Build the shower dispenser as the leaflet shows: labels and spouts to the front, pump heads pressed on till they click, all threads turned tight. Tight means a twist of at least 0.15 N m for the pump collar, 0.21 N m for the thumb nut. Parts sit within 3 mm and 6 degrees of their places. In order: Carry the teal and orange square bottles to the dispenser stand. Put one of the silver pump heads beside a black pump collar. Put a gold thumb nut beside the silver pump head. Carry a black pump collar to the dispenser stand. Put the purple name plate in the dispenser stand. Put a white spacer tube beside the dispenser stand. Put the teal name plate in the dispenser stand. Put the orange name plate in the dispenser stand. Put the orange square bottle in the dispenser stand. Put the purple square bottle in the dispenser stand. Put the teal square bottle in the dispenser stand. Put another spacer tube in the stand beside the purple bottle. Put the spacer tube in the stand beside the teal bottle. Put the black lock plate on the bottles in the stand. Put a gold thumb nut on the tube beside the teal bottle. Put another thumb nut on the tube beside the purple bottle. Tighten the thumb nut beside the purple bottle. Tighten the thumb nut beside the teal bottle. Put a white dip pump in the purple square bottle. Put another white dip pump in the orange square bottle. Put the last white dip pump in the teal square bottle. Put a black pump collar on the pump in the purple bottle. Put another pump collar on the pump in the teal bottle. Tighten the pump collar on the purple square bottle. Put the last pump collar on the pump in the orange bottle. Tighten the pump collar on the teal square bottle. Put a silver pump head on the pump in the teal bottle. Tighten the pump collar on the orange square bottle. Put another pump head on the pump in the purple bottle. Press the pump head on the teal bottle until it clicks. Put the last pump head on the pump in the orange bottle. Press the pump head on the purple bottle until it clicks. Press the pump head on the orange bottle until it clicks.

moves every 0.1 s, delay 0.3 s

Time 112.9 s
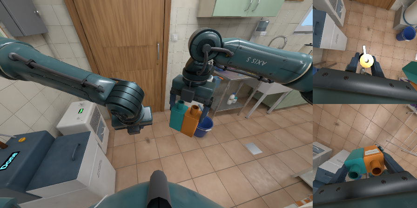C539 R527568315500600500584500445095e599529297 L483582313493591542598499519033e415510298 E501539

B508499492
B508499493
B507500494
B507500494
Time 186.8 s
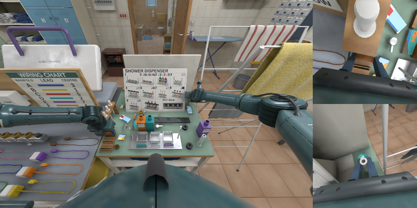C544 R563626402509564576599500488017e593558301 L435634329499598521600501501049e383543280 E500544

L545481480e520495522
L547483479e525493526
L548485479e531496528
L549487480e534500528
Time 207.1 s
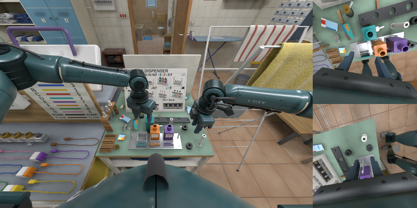C544 R549608317499600501500501400032e616545286 L486602328500600499591500459062e418526305 E500544

R507502499 L510503518500483500500
L509503517501484500500e515501504
L508502514501486500500e513500503
L505501508500492500500e507499501
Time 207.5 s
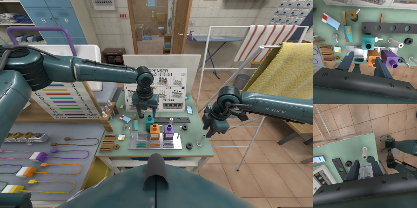C544 R561612315500600500501500400032e624546275 L491603336500600499599500485062e424528307 E500544

L501500503e502499500
Le500500500
hold
R500502500e501497500 L500502500
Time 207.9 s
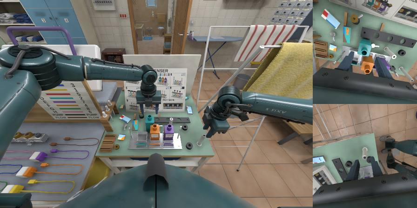C544 R561612315500600500501500400032e624546275 L494604341500600499600500501062e429529308 E500544

R500510501 L500510500500502500500
R499518502 L499518500500503500500
R499523502 L499526500
R500525501 L500532500
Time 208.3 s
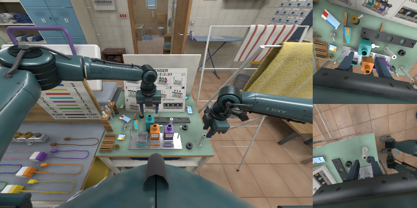C544 R561612315500600500501500400032e624545275 L494604341500600500600500501062e429528308 E500544

R501524500 L500533500e505515502
R500522500 L500529500
R500513500 L500518500
R500504500
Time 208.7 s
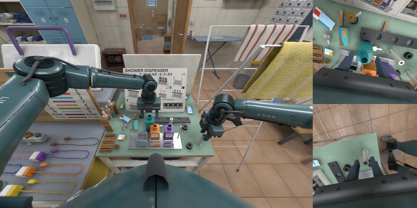C544 R561622315500600500501500400032e623548277 L494616341500600499600500499062e430535309 E500544

R500500500
R500500500500501500480 L500499500501500500481
hold
R500500500500500500500
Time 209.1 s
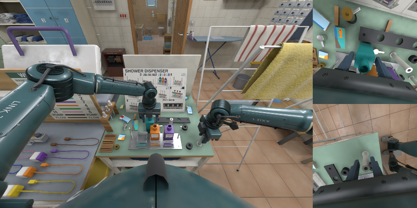C544 R561628315500600500501500400032e622551277 L494623341500600499600500499062e432539310 E500544

hold
hold
hold
R500500500500500500494 L499493499500500500495
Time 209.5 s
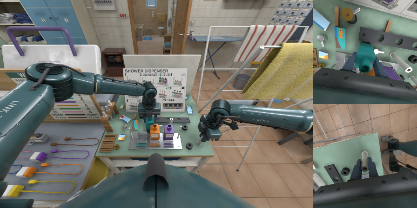C544 R561628315500600500500500400018e622551277 L494623341500600500600500499047e432539310 E500544

L497485499500501500500
L493475500500505500500
L487468500499509500500
L478473500499514500500
L473484499499519500500e476488492
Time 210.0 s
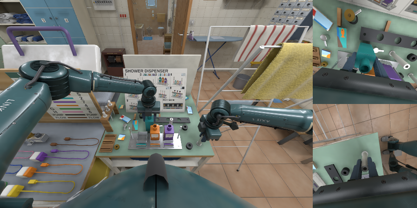C544 R561628315500600500500500400017e622551277 L493618341500600500600500497047e431537309 E500544

L481493499500532500500
L494498500500545500500
L500500500499551500500
L500500500499552500500e499503500
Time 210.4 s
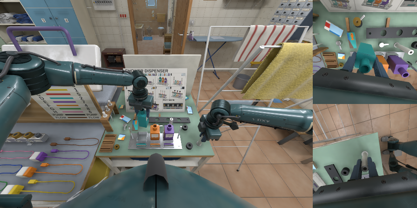C544 R561627315500600500500500400017e622551277 L483608341500600500596500472047e422531307 E500544

L500500500500552500500
L500500497500549500500e497502499
L501501483500535500500
L503500469500519500500e491494496
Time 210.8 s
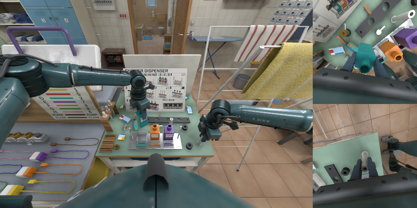C544 R561627315500600500500500400017e622551277 L483608341500600500550500413047e419533306 E500544

L504500462500511500500e491494496
L503500464499508500500e494495497
L501500479499504499500
L500500493
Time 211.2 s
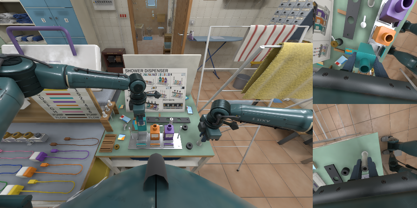C544 R561627315500600500500500400017e622551277 L483608334500600501509501400047e417532305 E500544

L500500499500500500500
hold
L500501500
L499509500500501500500
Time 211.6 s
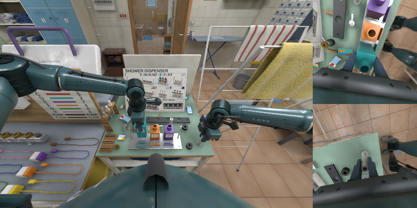C544 R561627315500600500500500400017e622551277 L484609324500600500501500400047e415531304 E500544

L498517499500502500500
L498517499
L499513500
L500506500
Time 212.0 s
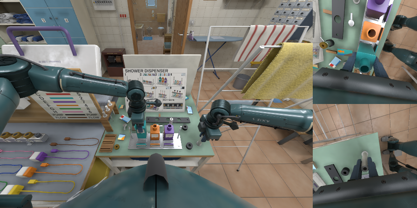C544 R561627315500600500500500400017e622551277 L484611324500600500500500400047e415532304 E500544

L500502500
hold
hold
L500510499
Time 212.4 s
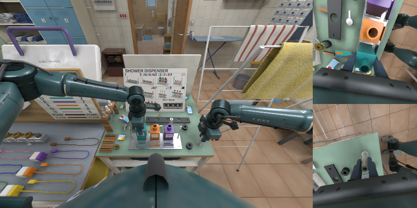C544 R561627315500600500500500400017e622551277 L483616324500600500499500400047e415535305 E500544

L500518499
L500514500
hold
hold
R500500500 L500502500500500500510
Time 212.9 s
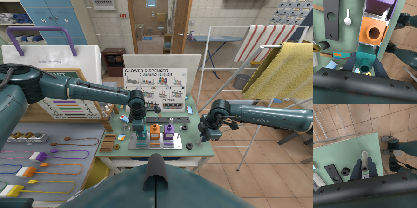C544 R561627315500600500500500400017e622551277 L483621323500600500499500400047e416537305 E500544

L500502500500500500508
hold
hold
R500498500 L500493501
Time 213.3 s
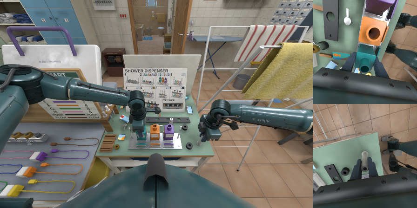C544 R561627315500600500500500400017e622551277 L483621323500600500499500400053e416538305 E500544

R500495500 L500482501
R497484501 L500473500e498484498
R491466503 L500468500e497480497
R483455506 L493465505499500500477
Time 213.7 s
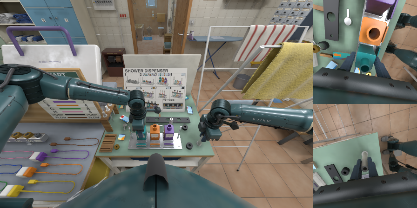C544 R561627315500600500500500400017e622551277 L483619324500600500499500400055e416538305 E500544

R475453508 L480463514499499500500
R468456509 L479472515
R465459511 L489487508
R465463512
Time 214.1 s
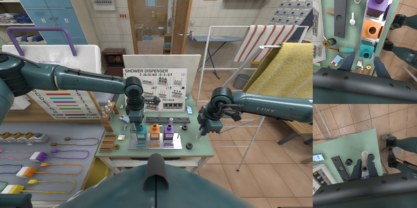C544 R555612317500600500500500400017e621547280 L481605325500600500499500400051e413530303 E500544

R467466511500500501500e474483524 L500500500e501499500
R475476508
R488489504
hold
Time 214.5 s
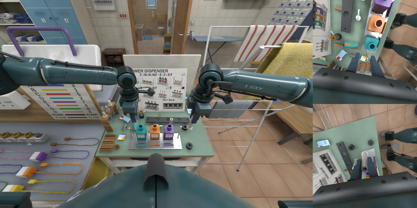C544 R540594322500600500500500400017e611540291 L477599328500600500500500400032e409527301 E500544

L501500500
hold
hold
R494508499
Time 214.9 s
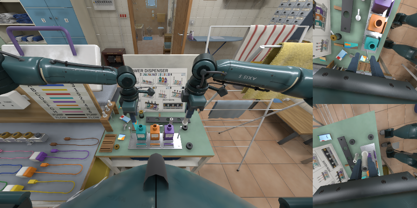C544 R536590323500600500500500400017e606537295 L476599328500600500500500400032e409527301 E500544

R488516499
R490515500
R496510500
R501508500
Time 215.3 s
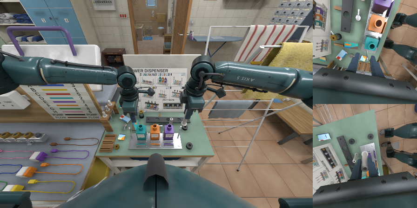C544 R534592323500600500500500400017e605537296 L476599328500600500500500400032e409527301 E500544

R501509500
R500513500
R500515500
R500510500
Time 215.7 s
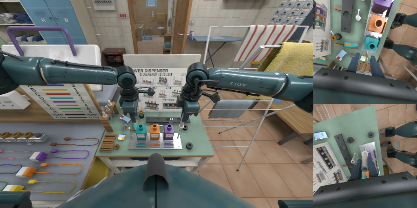C544 R532597323500600500500500400017e604540297 L477599328500600500500500400032e409527301 E500544

hold
hold
hold
R500516500
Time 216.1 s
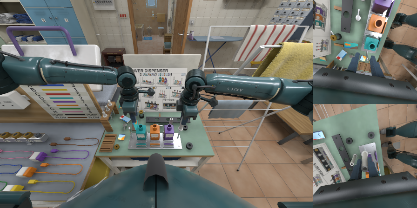C544 R532602323500600500500500400017e604542297 L477599328500600500500500400032e409527301 E500544

R500534500
R500544500
R500544501
R501537501
R501528500
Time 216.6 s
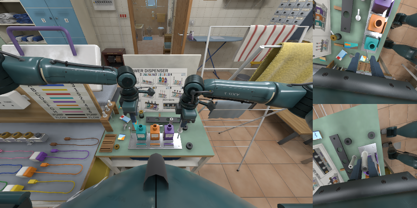C544 R532609323500600500500500400017e603546297 L477599328500600500500500400032e409527301 E500544

R501515500
Re499498501
hold
hold
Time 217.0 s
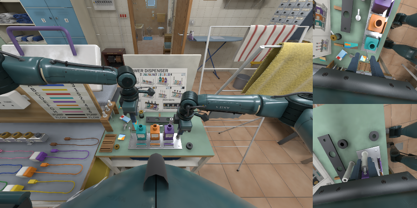C544 R532625323500600500500500400017e602554297 L477599328500600500500500400032e409527301 E500544

R501502501500500499510
hold
hold
hold
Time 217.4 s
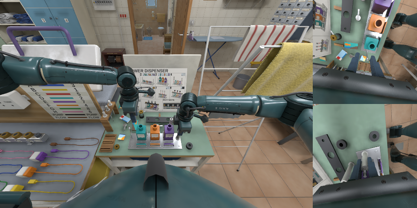C544 R532625323499600500500500400017e602553297 L477599328500600500500500400032e409527301 E500544

R500496500
R500480500
R502463499500500500531 L503501501
R511457494 L517504504
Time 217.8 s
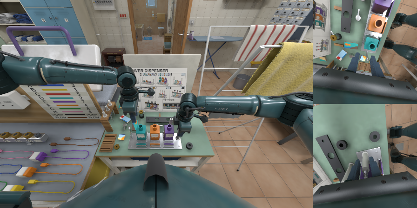C544 R532626323500600500500500400027e601553297 L477599328500600500500500400032e409527301 E500544

R522459488500499500500 L533507509
R534467483500498500500 L543510512
R541475479 L546511513e547507516
R542482478500499500500 L546511513501500500500
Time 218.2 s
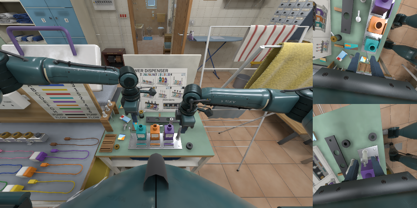C544 R535613322500600500500500400042e605547296 L480600329500600500500500400032e412527302 E500544

R538486480500499500500 L547511513
R522493488499499500500 L547511513
L546510514
L542510513e548510499
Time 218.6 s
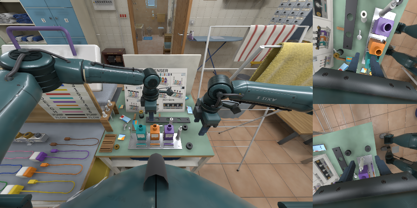C544 R551601314500600501502501400058e620542282 L499604335500600500500500400032e431531309 E500544

R500501500 L536509510e541508496
L522505506e526506497
Le507503499
L500500501
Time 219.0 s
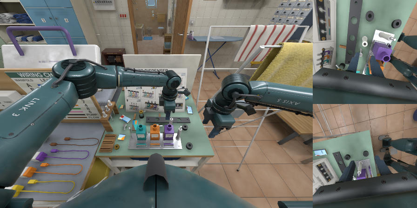C544 R556599311500600500503500400058e624541276 L519609340500600499500499400032e452537310 E500544

hold
R500500500 L500501500
L499509499
L499518499
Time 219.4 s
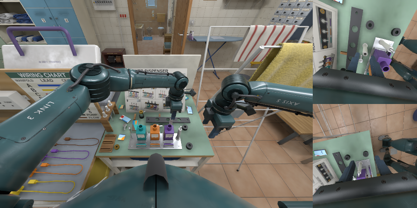C544 R557600311500600500503500400058e624541276 L525611342500600500500500400032e459539309 E500544

L499523499
L500524499
L500524500
L500522500
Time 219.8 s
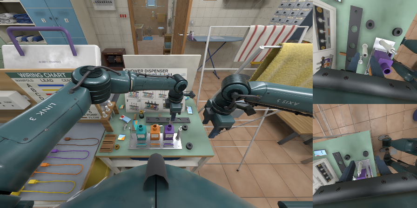C544 R557600311500600500503500400058e624541276 L524615341500600500500500400032e459542309 E500544

L499513500
L500504500
hold
L500500500500500500480
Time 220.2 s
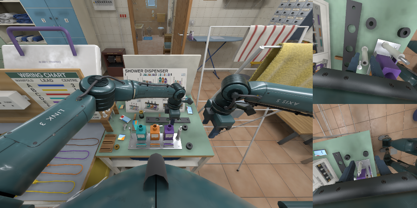C544 R556599311500600500503500400058e624541276 L524625341500600500500500400032e460548309 E500544

hold
hold
hold
hold
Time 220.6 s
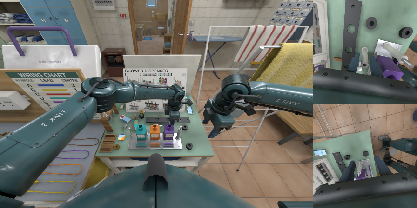C544 R556599311500600500503500400058e624541276 L524626341500600500500500400026e460549309 E500544

L500500500500500500494
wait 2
L500497500
L500491500
L497475499e493482503
L493460498e486471504
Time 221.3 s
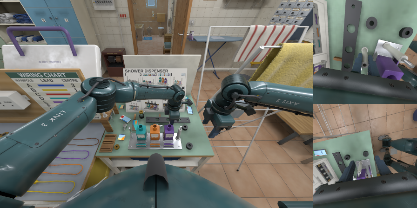C544 R556600311500600500503500400058e624541276 L524626341500600500500500400017e460549309 E500544

L486454496
L479455493
L472459491
R498501502 L467463489
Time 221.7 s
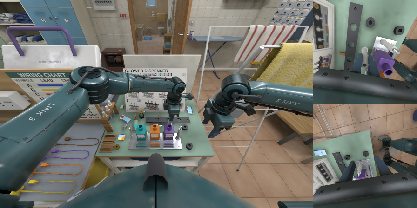C544 R556600311500600500503500400058e624541276 L522613341500600500500500400017e457541310 E500544

R490505514 L462468487e459476495
R480511527500500501500 L458474486e457479492
R473515535 L456480486e455484489
R471516538500500502500 L454484485e454489486
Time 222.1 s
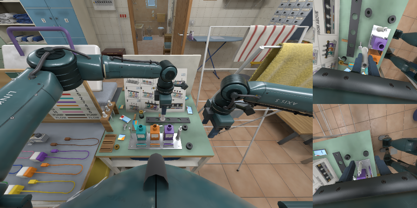C544 R556600312500600500503500400058e624541277 L509596336500600501500501400017e442530310 E500544

R471516538 L453488484e453492483
R471516538501500502500 L453493484e455496481
R471517538501500502500 L457502485e460501481
R471519538 L465509487e469505484
